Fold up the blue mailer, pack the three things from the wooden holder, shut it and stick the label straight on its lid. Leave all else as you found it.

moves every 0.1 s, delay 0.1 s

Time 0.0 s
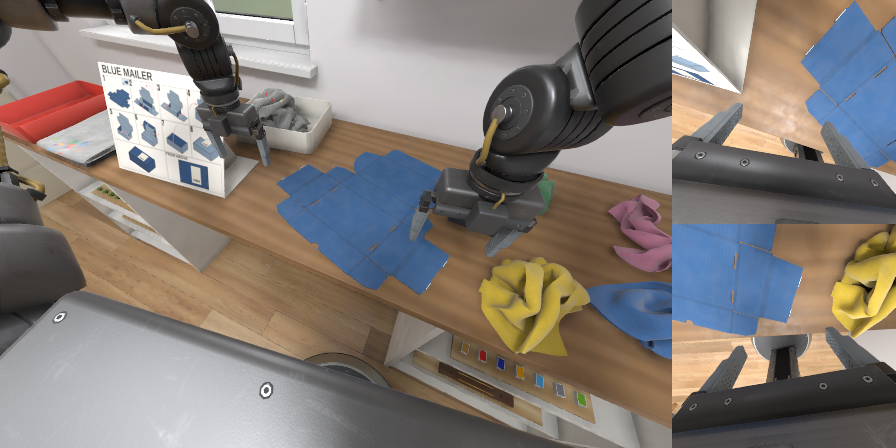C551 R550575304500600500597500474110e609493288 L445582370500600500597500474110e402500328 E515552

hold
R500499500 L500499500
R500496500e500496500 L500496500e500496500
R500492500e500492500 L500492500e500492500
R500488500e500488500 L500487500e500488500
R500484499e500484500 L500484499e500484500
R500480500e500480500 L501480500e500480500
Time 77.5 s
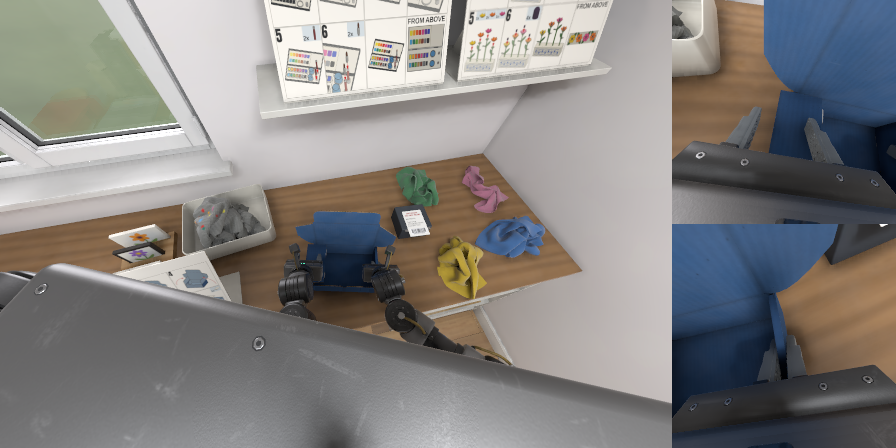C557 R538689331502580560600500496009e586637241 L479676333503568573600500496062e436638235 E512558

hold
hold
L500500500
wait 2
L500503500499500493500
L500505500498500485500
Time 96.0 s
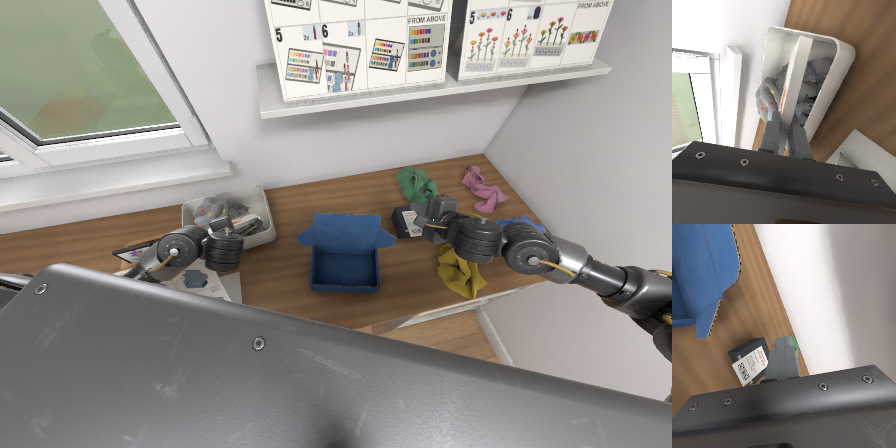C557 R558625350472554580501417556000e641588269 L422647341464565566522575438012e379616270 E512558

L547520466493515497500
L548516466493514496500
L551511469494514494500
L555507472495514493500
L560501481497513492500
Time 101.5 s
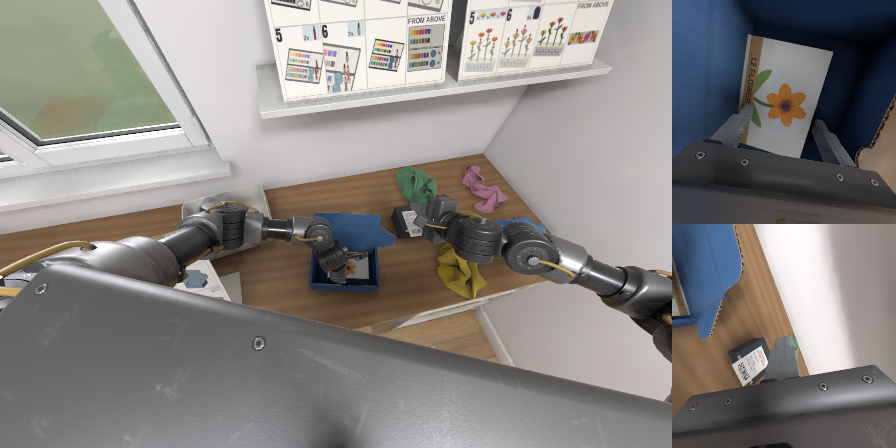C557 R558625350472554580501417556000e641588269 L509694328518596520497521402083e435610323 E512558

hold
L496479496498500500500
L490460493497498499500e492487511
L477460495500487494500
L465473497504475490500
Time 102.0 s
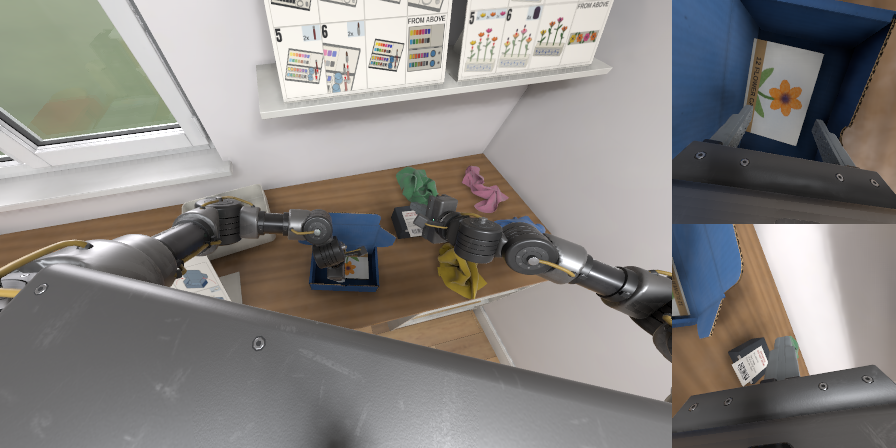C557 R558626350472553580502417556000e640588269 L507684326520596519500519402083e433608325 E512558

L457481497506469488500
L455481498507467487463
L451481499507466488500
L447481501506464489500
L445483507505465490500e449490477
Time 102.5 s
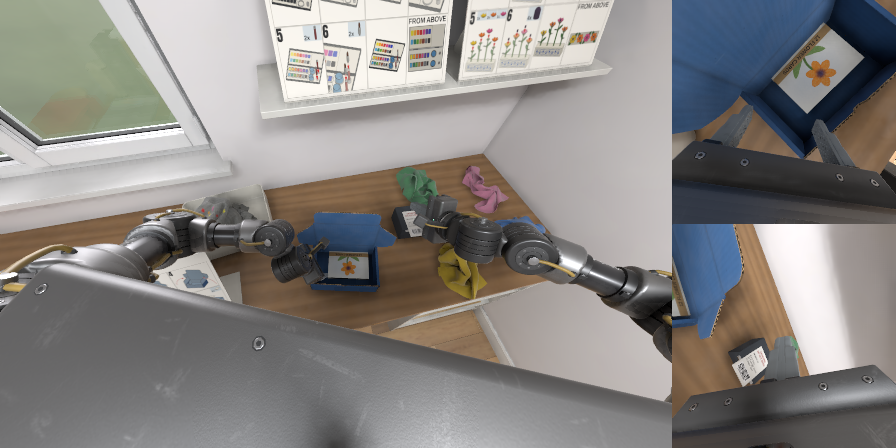C557 R558625350472553580501417556000e641588269 L485674325522589540555523420077e408609316 E512558

L444484514505467492500e451481483
L442485521505469493500e455474486
L441486526504470494500e458476485
L442486528505471495500e463480482
L445486529506474496500e470486476
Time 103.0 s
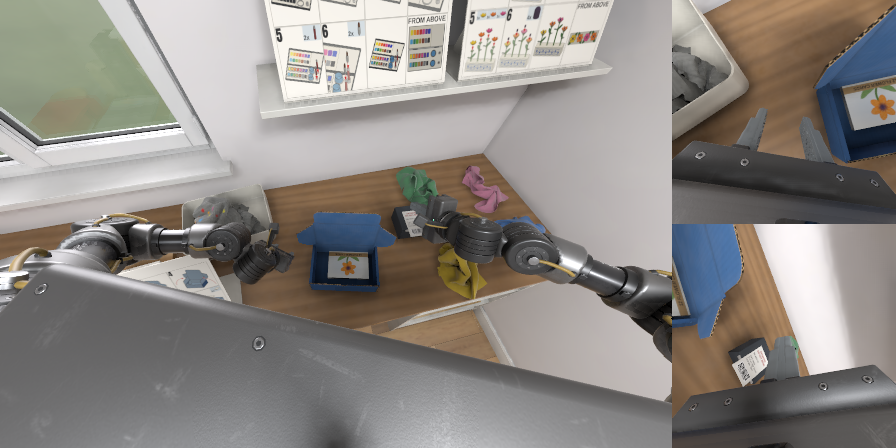C557 R558625350472554580501417556000e641588269 L456666335506583555591517463046e384601307 E512558

L446486529506475497500e473493472
L446487529507475498500e478499468
L445487528507475499500e481502469
L444487528508475499500e487505470
L443487527508475499500
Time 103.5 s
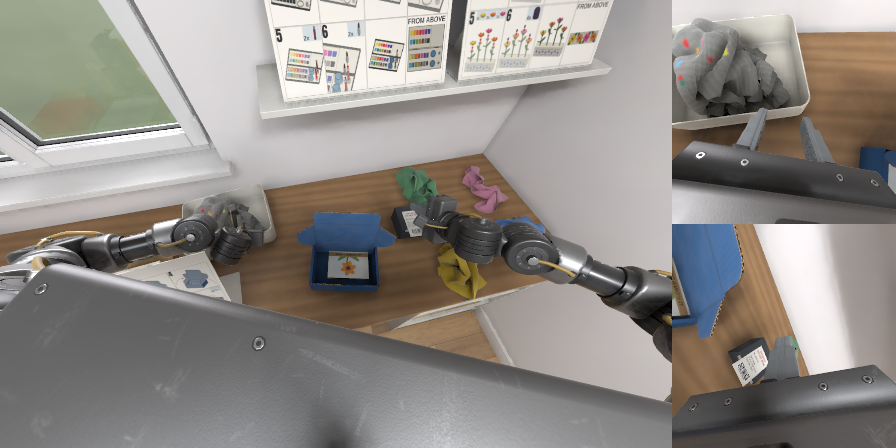C557 R558626350472553580501417556000e641589269 L428660349484577562599514508046e371598293 E512558

L442488525508475500500
L443488522507475500500
L442490519506474499500
L441492514505473499500
L439494512504473499500
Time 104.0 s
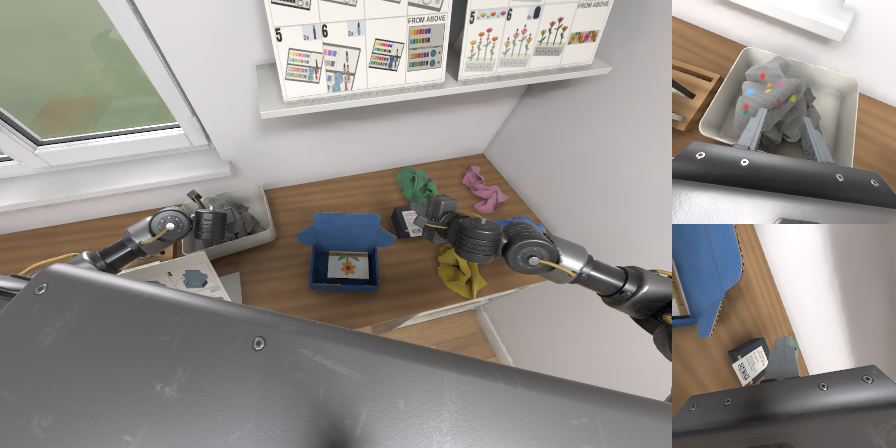C557 R558625350472554580501417556000e641588269 L398655360458570558585509551046e368603279 E512558

L438497509503473497500
L437500506502473496500
L438503501501472494500
L438505497500472492500e520516506
L440508492499472489500e521515511
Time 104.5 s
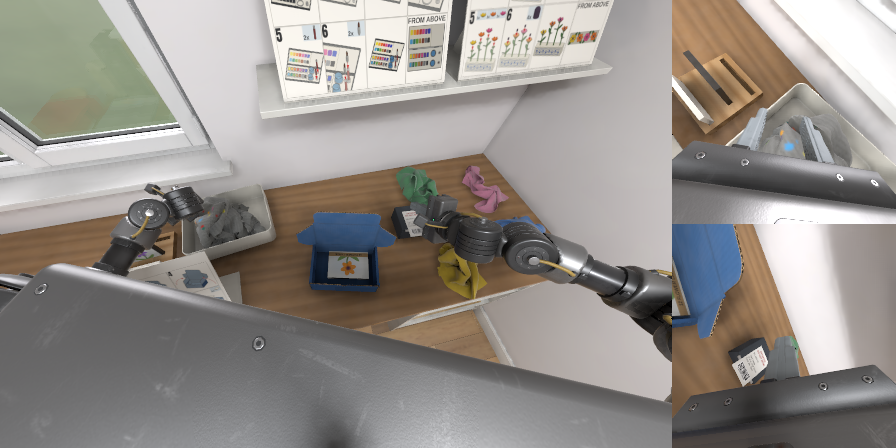C557 R558625350472554580501417556000e641588269 L366654363441573535552502585046e376613272 E512558

L441510488499471487500e520512516
L445514481498470484500
L449515476498470480500
L459517470499471477500
L471517466500473476500
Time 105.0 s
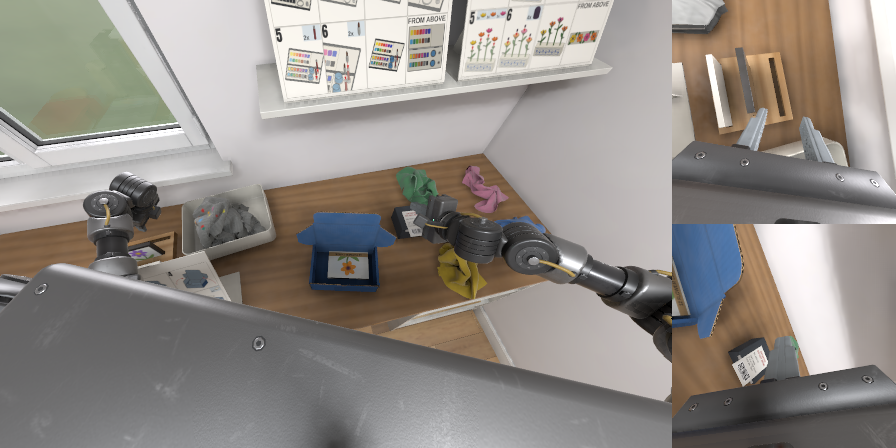C557 R558625350472554580502417556000e641588269 L337660354454589504503497600046e386619281 E512558

L482516464501475475500
L491514466502479477500
L497510478501487485500
hold
hold
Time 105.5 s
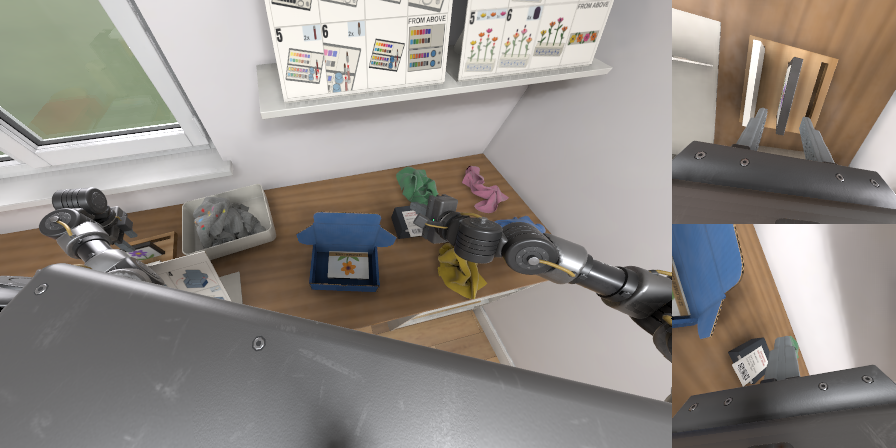C557 R558625350472553580501417556000e641588269 L330667339487599496468500595046e389618289 E512558

hold
hold
L501500500
L501500500
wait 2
L499511500
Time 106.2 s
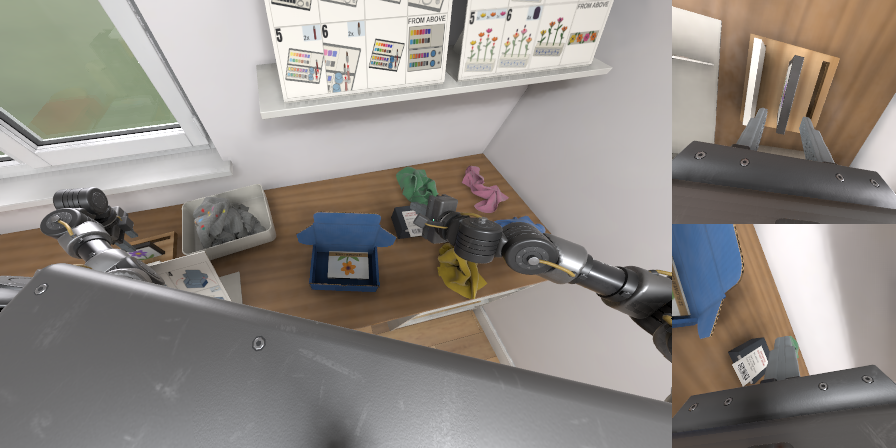C557 R558625350472554580501417556000e641588269 L330667340487599496468500595046e389618289 E512558

L498522500
L496528499
L495526499501500500460
L497517499501500500460
L499506499500500500460
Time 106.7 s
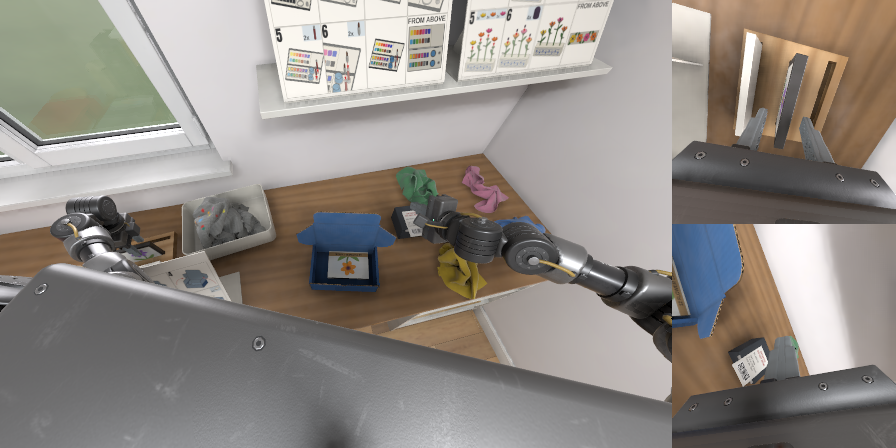C557 R558625350472554580501417556000e641588269 L329676340487599496468500595046e386616286 E512558

L500500500500500501469
hold
hold
L500497500
L500482500
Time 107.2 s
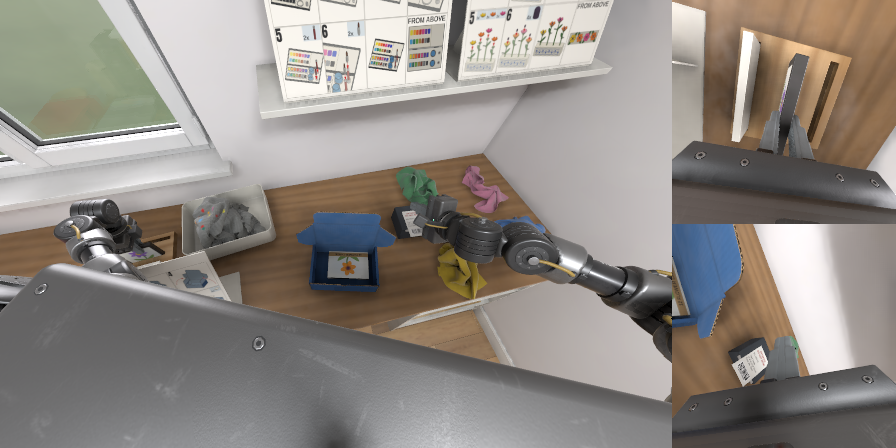C557 R558625350472554580502417556000e640588269 L328678339487599496468500595013e386617286 E512558

L501466502500501502500
L505457512500505512500
L511458523500510523500
L519459537502514530500
L527462545504516530500
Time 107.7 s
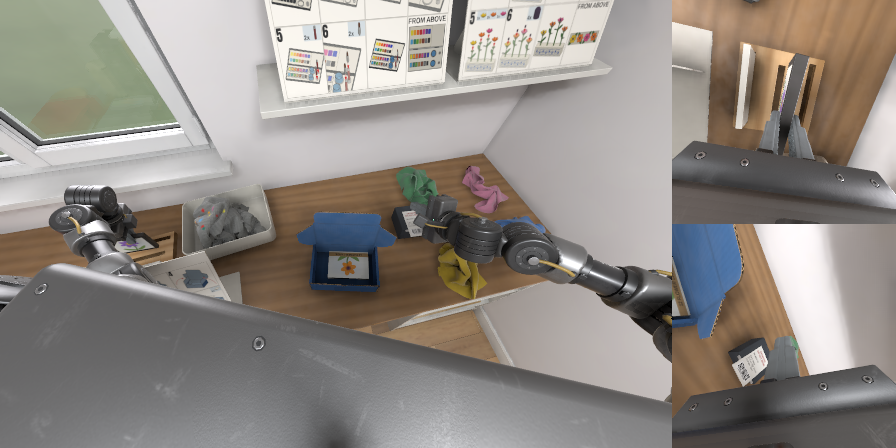C557 R558625350472554580501417556000e641588269 L330663344471596497475495597013e389619285 E512558

L535464545507518528500
L542466541508519526500
L547468530508520522500
L549468520508520518500
L554471512507522515500e473470499
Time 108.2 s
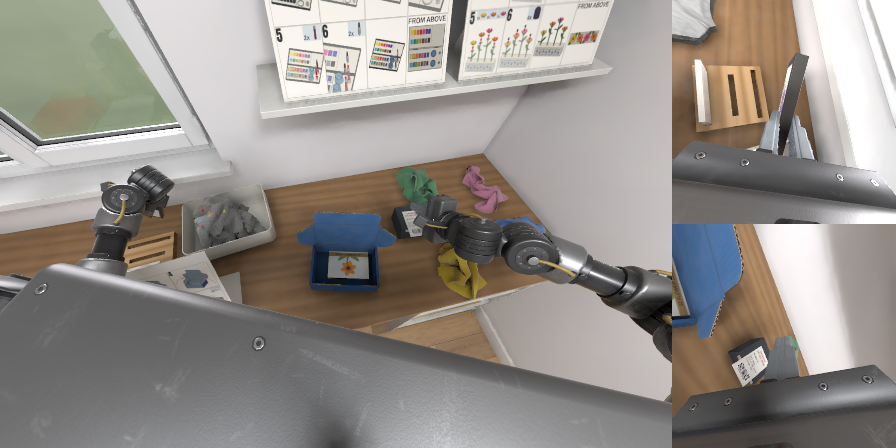C557 R558625350472554580501417556000e641588269 L348645364432570521511481598013e377612277 E512558

L559474506505523513500e476470505
L562481499502523510500e483476507
L564487493500523508500e490483508
L564494488498523506500e497493507
L562499484495523506500
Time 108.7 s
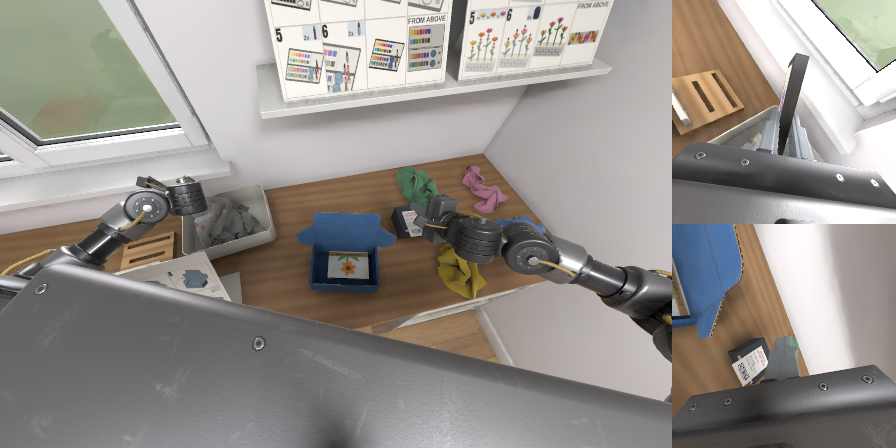C557 R558625350472554580501417556000e641588269 L378633366434553553551481583013e366600279 E512558

L561506480492523506500
L559512478490523507500
L556520475487523508500
L552526473484523510500
L546532470482524511500
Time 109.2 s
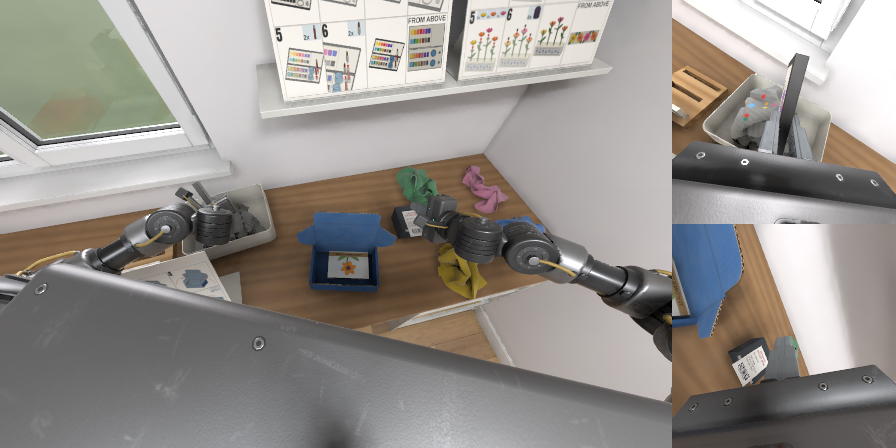C557 R558625350472554580501417556000e641588269 L408637356453556568582498558013e370604281 E512558

L542535468481525512500
L538535466481525514500
L538535463481527515500
L536532462482529515500
L536529462482531515500
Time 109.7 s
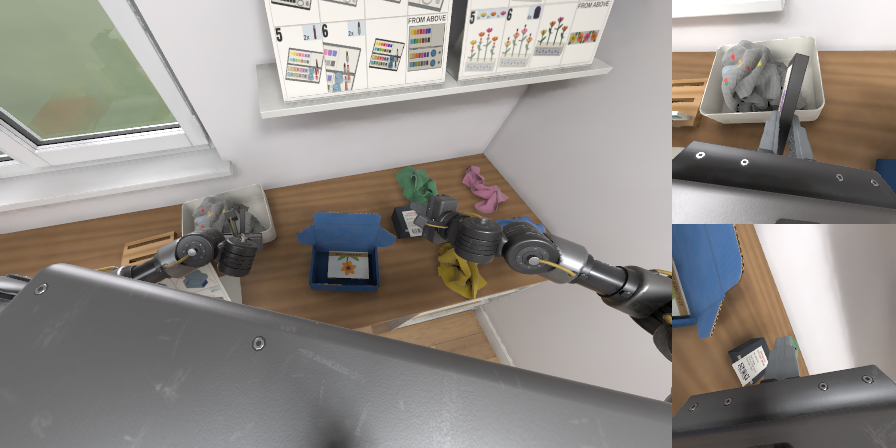C557 R558625350472554580501417556000e641588269 L430654339468569565594531513013e379614278 E512558

L537523464485531515500
L539517466487531514500
L541509471490532513500
L545502476493533511500
L551493486497533509500e528516502
